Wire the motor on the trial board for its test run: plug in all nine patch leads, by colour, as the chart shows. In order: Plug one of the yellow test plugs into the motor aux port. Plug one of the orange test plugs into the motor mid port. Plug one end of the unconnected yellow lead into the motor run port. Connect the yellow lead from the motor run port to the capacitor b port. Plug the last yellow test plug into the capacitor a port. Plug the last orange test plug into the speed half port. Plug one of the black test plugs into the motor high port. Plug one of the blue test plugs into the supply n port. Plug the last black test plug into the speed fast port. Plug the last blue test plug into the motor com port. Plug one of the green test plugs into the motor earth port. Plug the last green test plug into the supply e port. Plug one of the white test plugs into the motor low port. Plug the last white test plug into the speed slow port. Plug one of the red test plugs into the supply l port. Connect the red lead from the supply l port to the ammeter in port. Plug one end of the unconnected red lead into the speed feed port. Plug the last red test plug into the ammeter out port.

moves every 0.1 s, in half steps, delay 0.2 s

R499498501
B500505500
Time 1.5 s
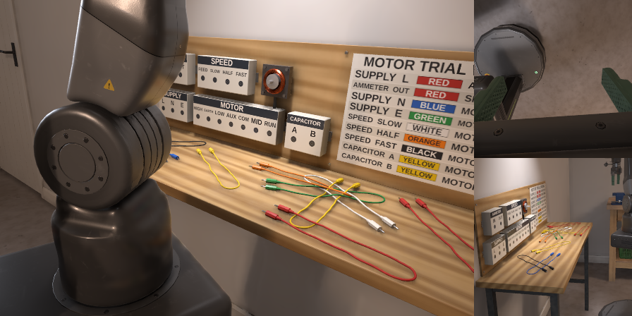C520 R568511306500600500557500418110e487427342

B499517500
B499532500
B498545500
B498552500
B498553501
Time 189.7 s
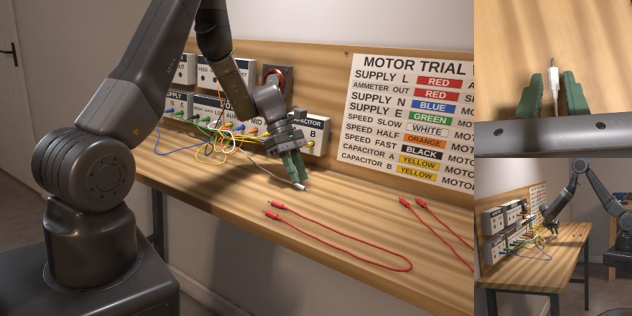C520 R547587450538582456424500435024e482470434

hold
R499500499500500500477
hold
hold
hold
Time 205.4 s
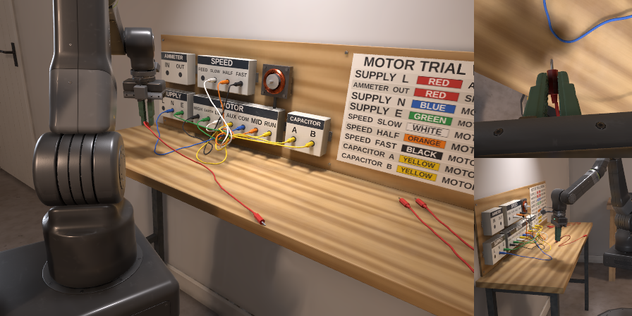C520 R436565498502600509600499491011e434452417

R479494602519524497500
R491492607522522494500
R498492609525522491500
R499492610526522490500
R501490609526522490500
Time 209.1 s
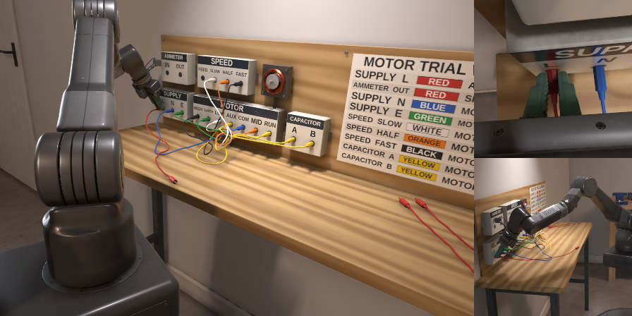C520 R430570579535582546579500439011e419494465

R500498494500500500516
hold
hold
hold
hold
hold
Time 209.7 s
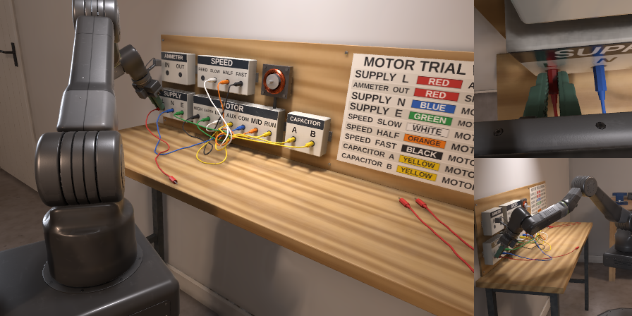C520 R430570579535582546579500439017e419494465

R499498499
hold
hold
hold
R491476481500502500495
R485456462499504501500
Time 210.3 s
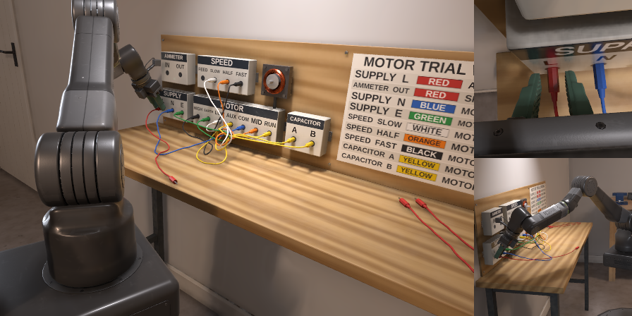C520 R430570579535582546579500439027e419494465

R491458439499516501500
R503480419497530503500
R509494411496534504500
R514498410496536504500
R515500412497538505500
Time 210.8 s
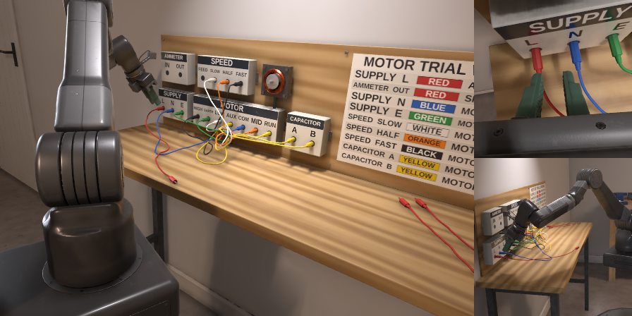C520 R428563566539583540571500430022e418484457

R512502411497538505500
R512502411496538504500
R512502411495538507500
R512502411497536505500
R512502411497536505500
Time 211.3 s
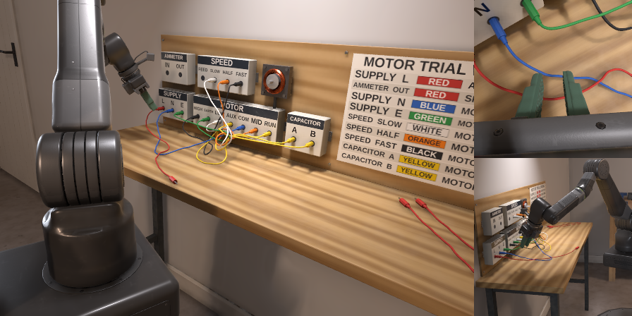C520 R432563542547586523543501410022e418474447

R513502413497538505500
R518500415498538507500
R520500415498536507500
R522500416500536506500
R526502418500538506500
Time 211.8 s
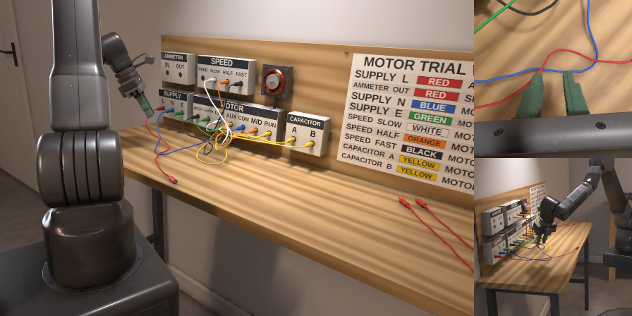C520 R435564519546589505509501400022e421465437

R530500420500538506500
R533500423500536506500
R534500424500536506500
R537500424503536506500
R538498426503536506500
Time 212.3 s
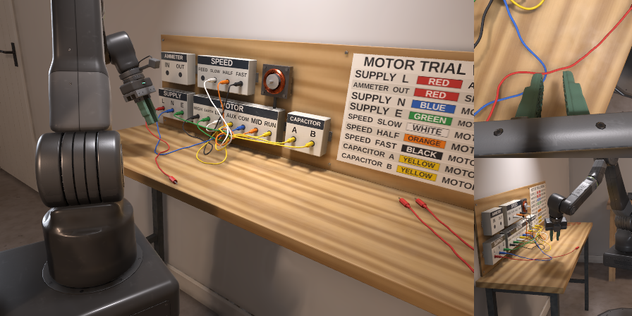C520 R443564496540591490474501403022e426458427

R538498426501536504500
R538500426501536504500
R537502427503536506500
R535504428504536504500
R532512431503536503500
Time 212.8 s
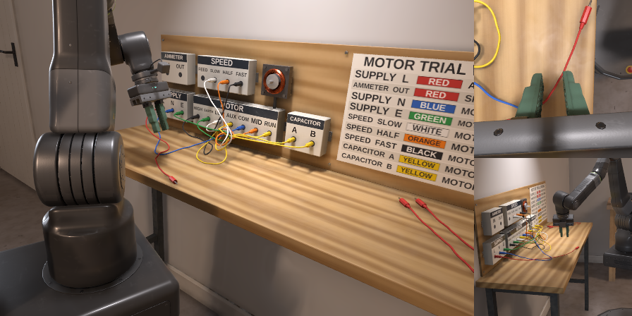C520 R453564476530593480443501418022e434452416

R529518436503536503500
R521524449503530503500
R513526464503522503500
R505518482501512501500
hold
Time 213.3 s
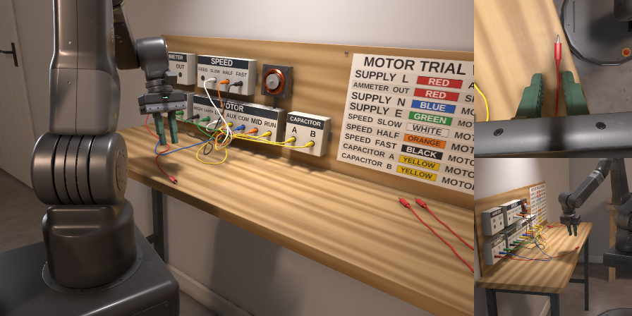C520 R461569459519595475419500441022e440449408

hold
R501498499
R501500499499500499503
R502512496493500495500
R503526492486500491500
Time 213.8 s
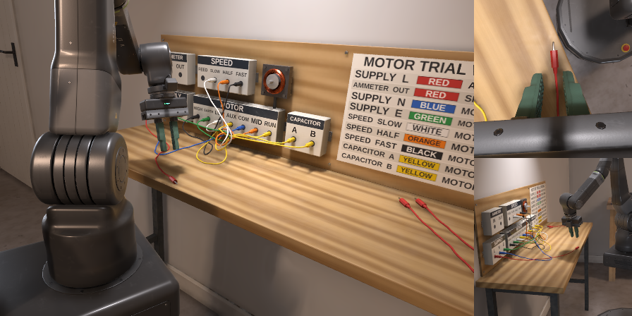C520 R462571456517595474416500446022e440449408

R506536489478500485500
R505542488474502483500
R506548486477502486500
R509550484481500488500
R509546484488500492500
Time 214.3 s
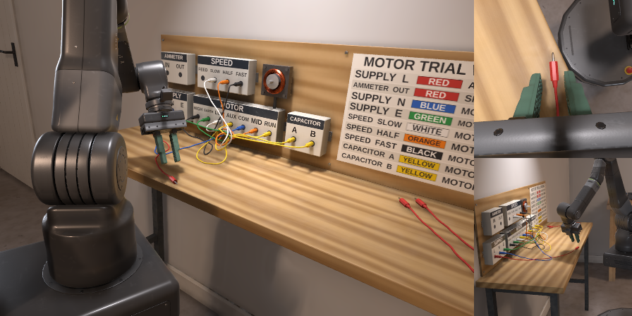C520 R463580454527586458416500446025e437454422

R508538488
R506520492
hold
hold
R500500497500500500475
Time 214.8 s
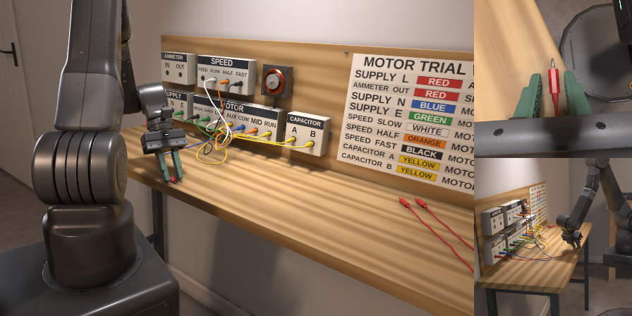C520 R465589451531582451416500446025e436462436

hold
hold
hold
hold
hold
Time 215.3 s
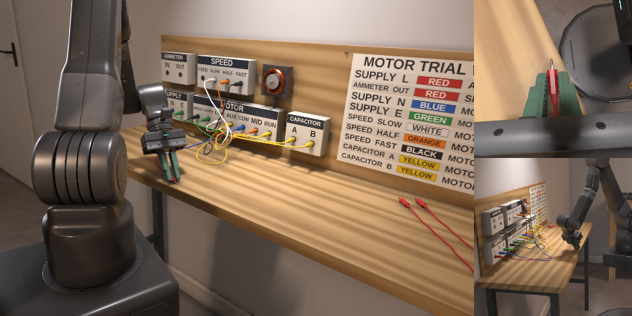C520 R465590451531582451416500446012e436462436

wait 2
R506474519500498500500
R511448536500494500500
R508428539501482501500
R501418534500470500500
R494418535501464499500
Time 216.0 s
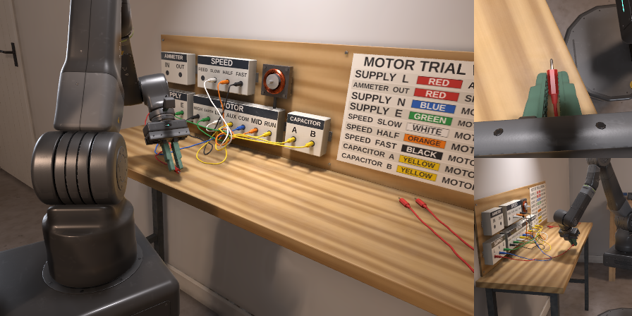C520 R466582456532582453418500443012e436460433

R488428543500462500500
R484440554499462499500
R479452564499462499500
R475460571500462500500
R472466579501462501500
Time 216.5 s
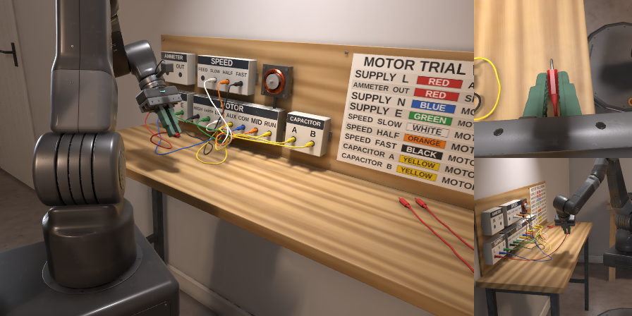C520 R463562470547582467442500418012e434454421

R470470583500462500500
R468470585500462500500
R468470585503462500500
R467472583503462500500
R466472584500462500500
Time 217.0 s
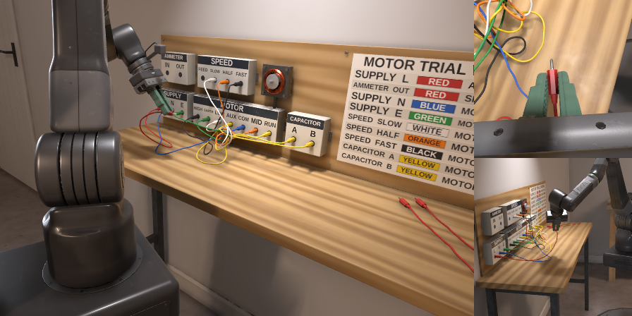C520 R454553492555582485475500403012e429455424

R467470586500462500500
R467470586501462501500
R466470584501462501500
R468470585501462499500
R470470586501460499500
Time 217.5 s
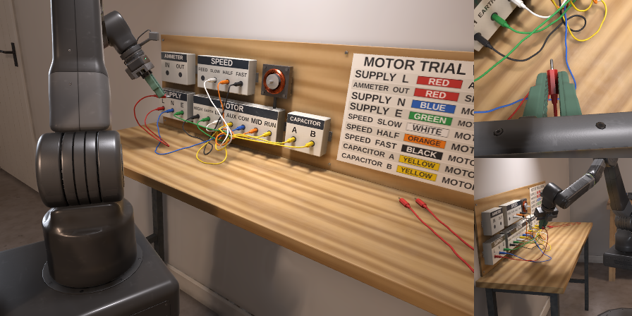C520 R445545517557582506511500401012e425459430

R473468586501460501500
R477466585501462501500
R482464585501462501500
R484464587501462501500
R487462587503462500500
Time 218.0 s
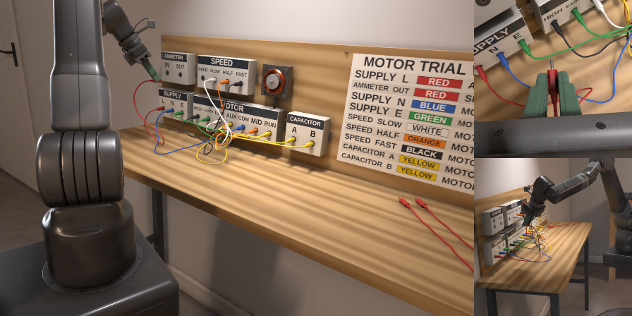C520 R437537541551582526546499411012e422465437

R489464587501462499500
R490474584501462499500
R490492579501466501500
R494520551501478501500
R500542521
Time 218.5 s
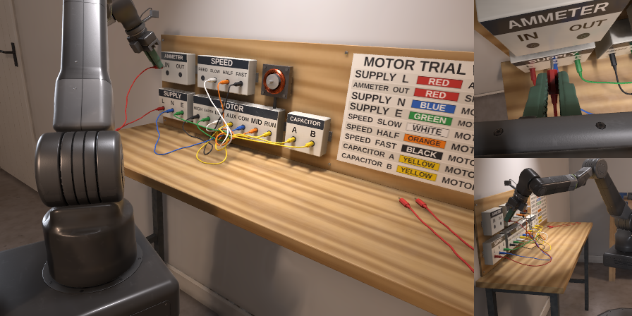C520 R433529565538582542575500434012e422473448

R500530503501498499500
R500510497500498500500
hold
hold
hold
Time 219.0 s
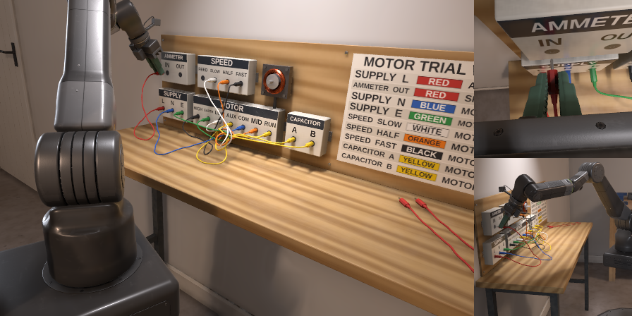C520 R433535570535582545580500439012e422478453

hold
hold
hold
hold
hold
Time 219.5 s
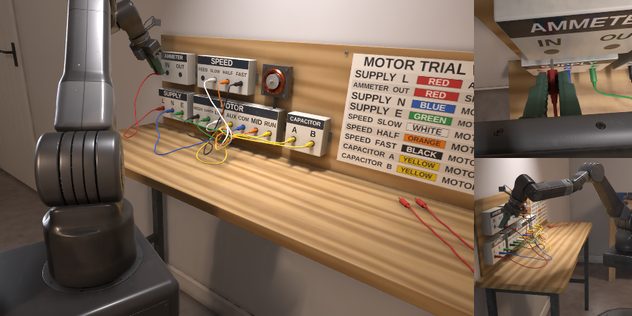C520 R433535570535582545579500439012e422478453

hold
hold
hold
hold
hold
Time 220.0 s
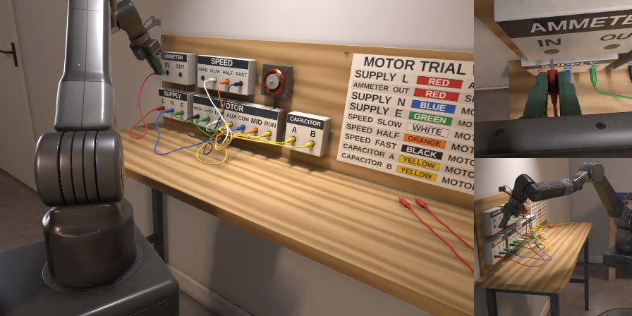C520 R433535570535582545579500439012e422478453

hold
R504498502
R508498506
R509498508501502501500
R511498509
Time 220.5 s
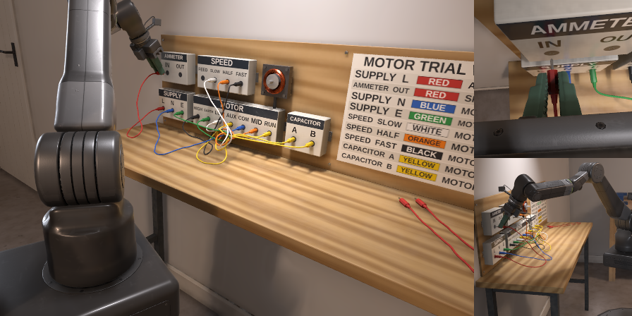C520 R433535571535582545579500439012e422478453

R511496512
R513498515
R517498519
R516498518
R508498509503498497500
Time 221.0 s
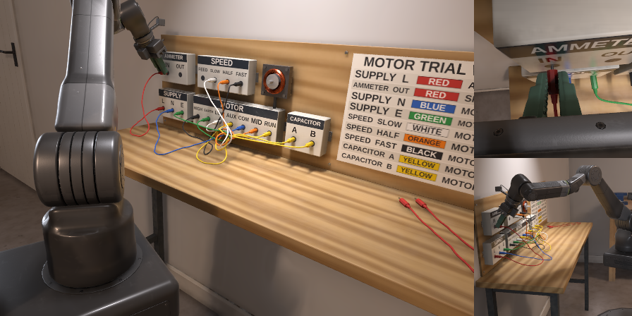C520 R435535574534583544579500438012e423481456

R499498496
R497498494
hold
hold
hold
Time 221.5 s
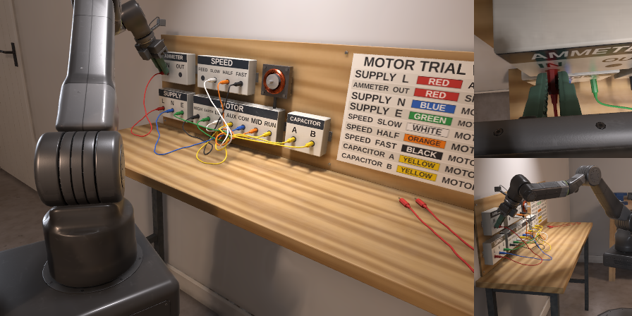C520 R436535575535582545579500439012e423482456

hold
R500498494500500500515
hold
hold
hold
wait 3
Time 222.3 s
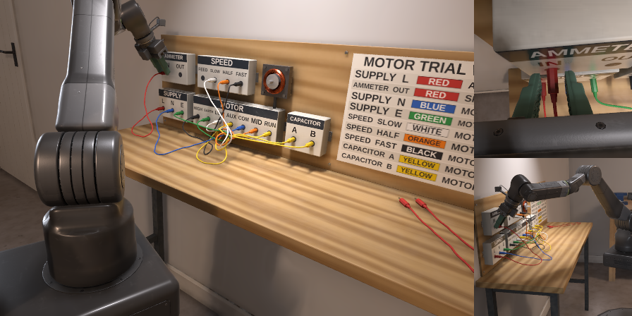C520 R436535574535582546579500439027e423481456

hold
R492474483500500500497
R491452463
R518458439501496501500
R551482425500492500500
R571494420500492500500
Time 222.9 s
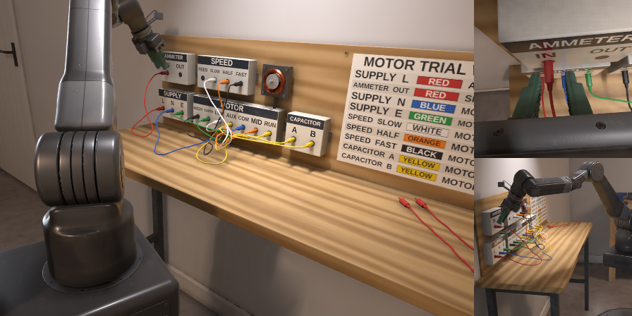C520 R435529569535582546580500439027e423477452

R575500422499492501500
R575500422499492501500
R574500421500492500500
R574500421500492500500
R574500421499492499500
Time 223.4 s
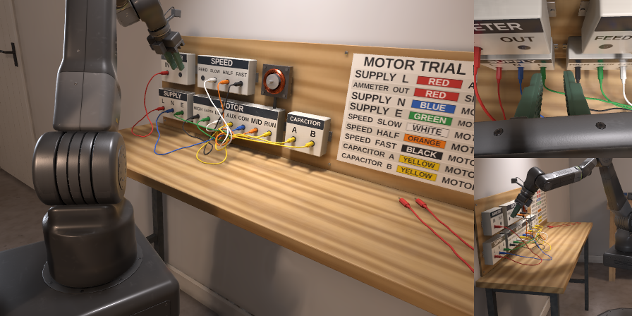C520 R455528548530582549584501446024e434459432

R575502422499490499500
R575502422500490500500
R575500422500492500500
R574500421500492500500
R574500421497492500500
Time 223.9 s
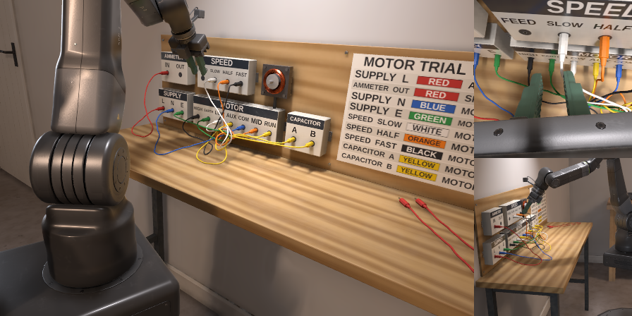C520 R475529527526582551589501454024e442450413

R575500422497492500500
R575502422500492500500
R575502422500492500500
R577500424500492500500
R578500425499492499500
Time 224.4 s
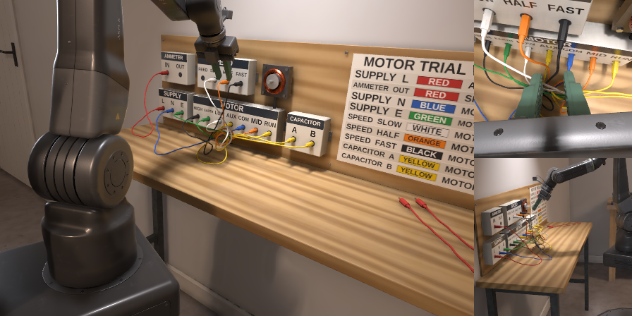C520 R496529505521582553592501462024e447446398

R579500427499492499500
R582502430500492500500
R586508434500490500500
R588516440499490499500
R587526444499492499500
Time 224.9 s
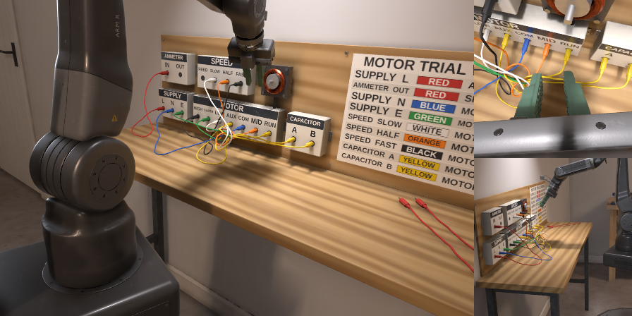C520 R518530485517582555595501470024e450445390

R585534448499492499500
R585540451499492499500
R586544452500492500500
R583544452500490500500
R583544452499490499500
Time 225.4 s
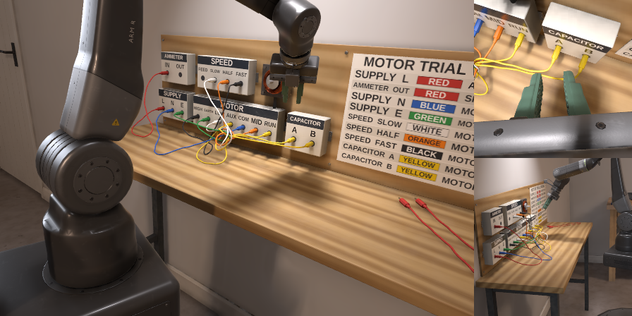C520 R542539471512582556598500478024e462447395

R585544454499492499500
R585546454500492500500
R583546452500492500500
R583544452500492500500
R582544454499492499500
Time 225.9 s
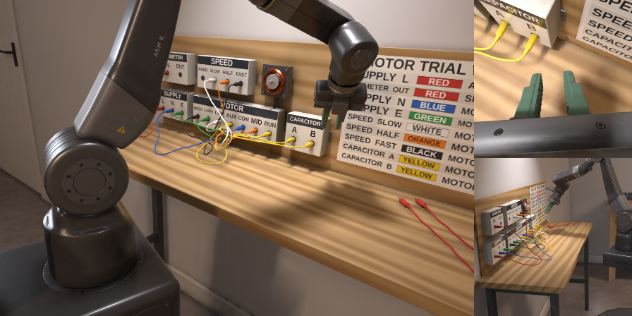C520 R566552458507582557599501487024e483454399

R582544454499492499500
R582544454500492500500
R585544454501492499500
R585544454501492499500
R582544454500492500500
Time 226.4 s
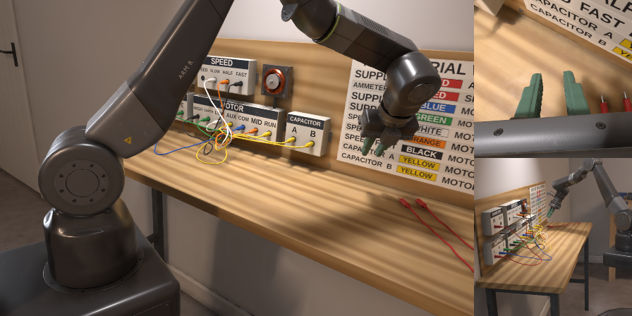C520 R590565445502582557600501495024e506467399

R582544454499492499500
R580542455500492497500
R569536463501494499500
R553528472500494500500
R526514484
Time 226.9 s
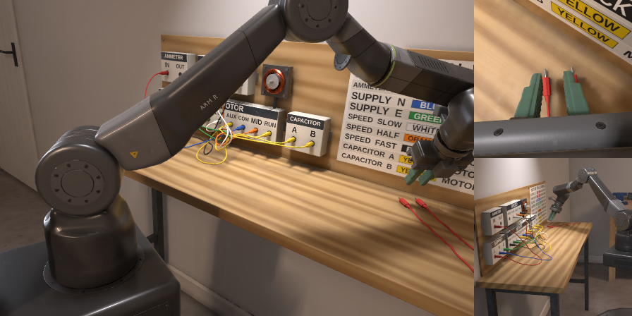C520 R613577432497582557600501504024e527488395

hold
hold
hold
hold
hold
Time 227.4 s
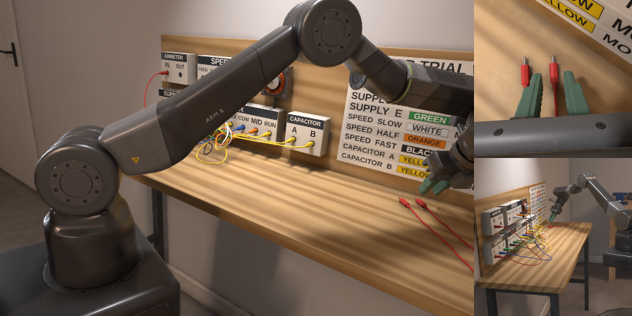C520 R618580429496582557600501506024e533496393

R496498501
R494498503
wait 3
R498518510500502497500
R499538517
R499544520
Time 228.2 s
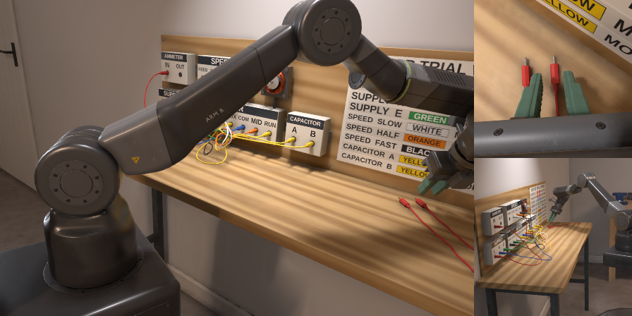C520 R618580430496582557600501506024e533496394

R499534514
R497516508
R497504503500502500500
hold
R497498500499500499477
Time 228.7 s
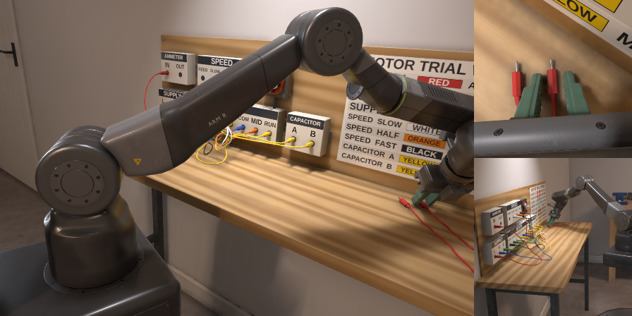C520 R618589433497582557600500505024e535500396

hold
R497498500500500500500
hold
hold
hold
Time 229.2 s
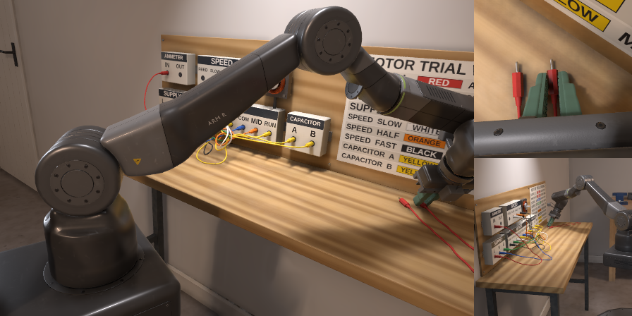C520 R618589433498582557600500504011e535499396

R490468504
R477440510500502500500
R451430523500506500500
R427438533500510500500
R416440538500510500500
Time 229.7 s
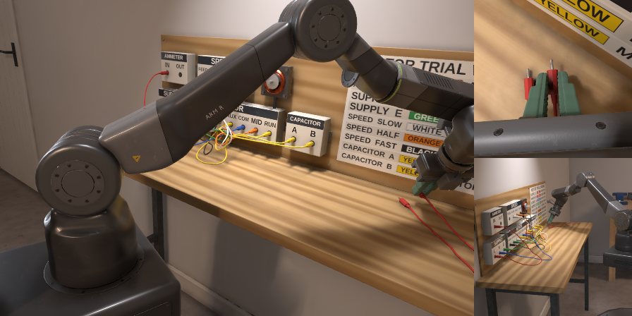C520 R615581435499582557600500503011e532494396

R414442536500510500500
R416442538500510500500
R416442538500510500500
R414442536499510501500
R414442536499510501500
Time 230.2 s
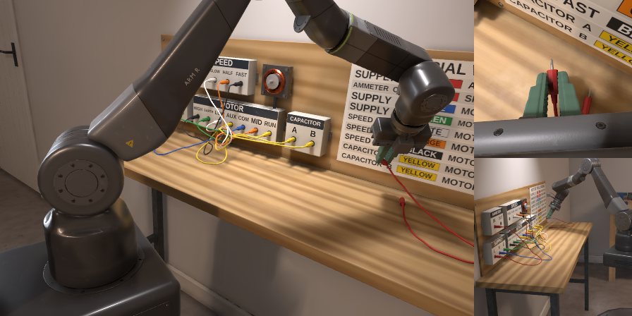C520 R592565445505582557600499492011e511472399

R416440538500510500500
R416442538500508500500
R414442536501508501500
R414442536501510501500
R414442536500510500500
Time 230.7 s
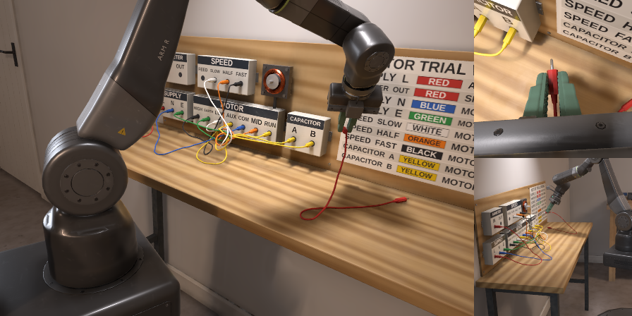C520 R569550456510582556598499483011e487456399

R416444538500510500500
R416446538500510500500
R414450542500510500500
R414460548501510501500
R413472553501510501500
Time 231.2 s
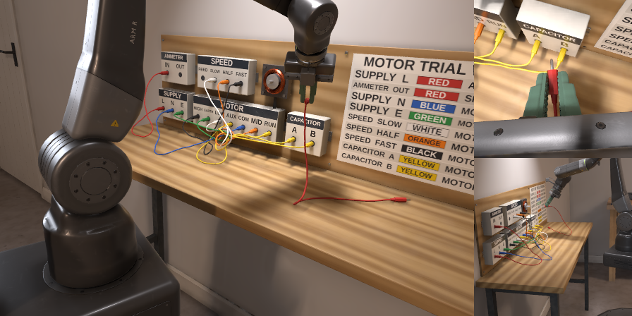C520 R546535466516582555596499473011e464447394

R416484562500510500500
R418494568500510500500
R422496572501510501500
R425494575501510501500
R426494577500510500500
